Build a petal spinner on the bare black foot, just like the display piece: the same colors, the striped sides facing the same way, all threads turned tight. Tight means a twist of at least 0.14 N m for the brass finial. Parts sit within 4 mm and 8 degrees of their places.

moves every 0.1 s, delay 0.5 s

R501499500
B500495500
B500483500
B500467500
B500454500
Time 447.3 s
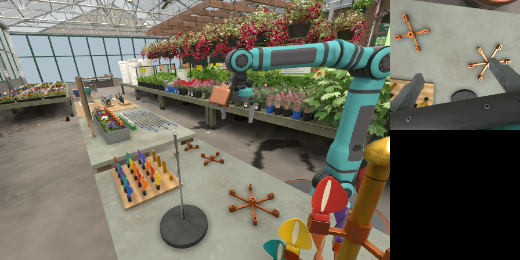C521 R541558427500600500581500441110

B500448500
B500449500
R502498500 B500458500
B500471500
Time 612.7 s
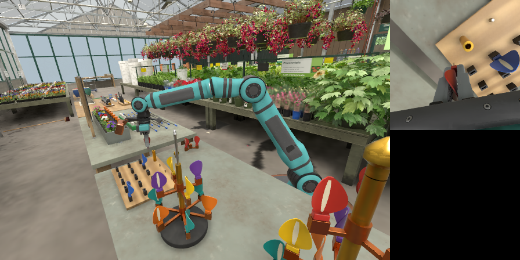C521 R432604473501600495528495404009

R551505538501446499500
R553506539501449499500
R555506541500459499500
R553505540501471499500
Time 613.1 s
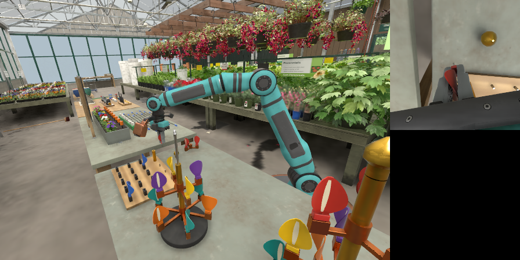C521 R449606487504600497586495448009

R545504533501484499500
R533503523
R518501513
R507499506500500500500
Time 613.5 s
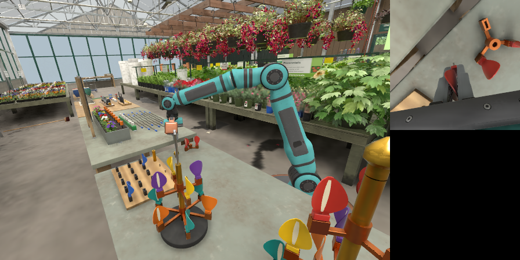C521 R468609502505600500599495516009

hold
hold
hold
R500504500
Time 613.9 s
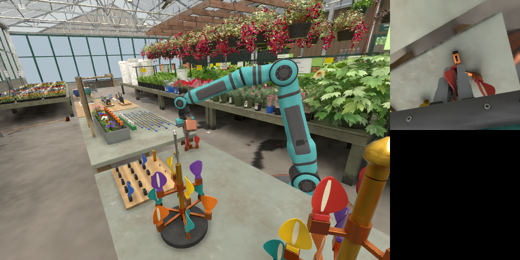C521 R483611514505600502593495535009

R499509500500499500500
R499513500
R500512500
R501511501
R502510501
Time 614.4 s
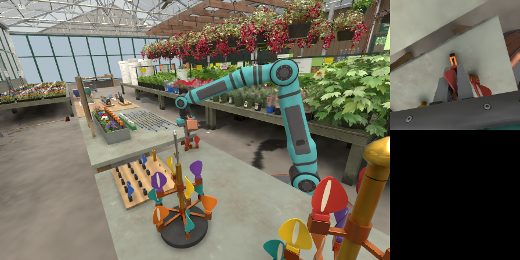C521 R483611515505600502593494535009

R501511500
R501510500
hold
hold
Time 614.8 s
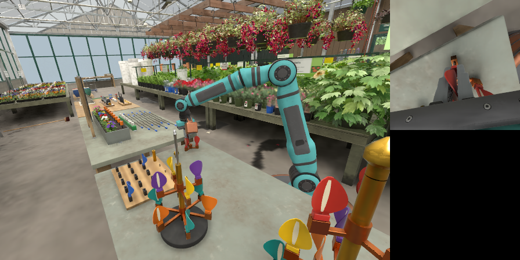C521 R483615515505600502593494536009

R501499500
hold
hold
R501499500500500500529
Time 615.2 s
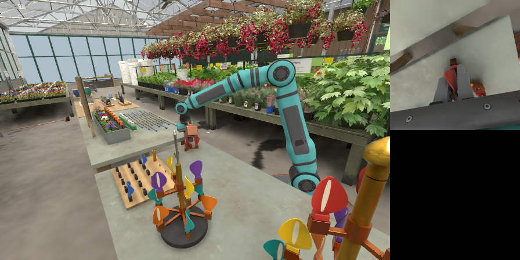C521 R483620515505600502593494536009

hold
hold
hold
R501499500497500500500
R501500500493500499500
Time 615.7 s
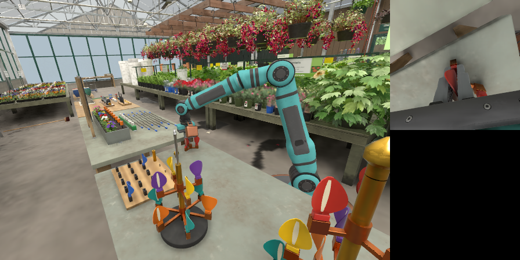C521 R483621515505600502593494536013

R501501501486500497500
R501502501480500495500
R501503501475500493500
R501504500473500493500
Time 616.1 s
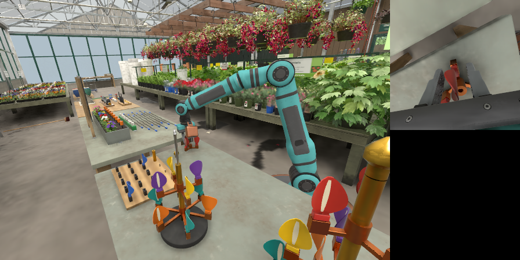C521 R483621515505600502593494536038

R501504500472500492500
R501503500472500493500
R501503500476501493500
R501501501481501494500
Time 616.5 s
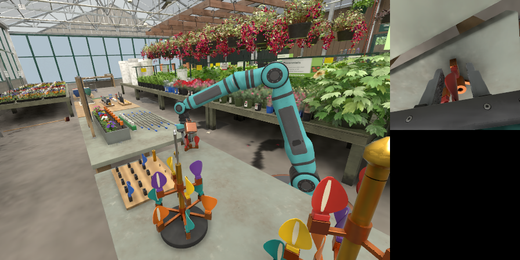C521 R483622515511598482593496537038

R501500500487500496500
hold
R501499500498500500462
hold
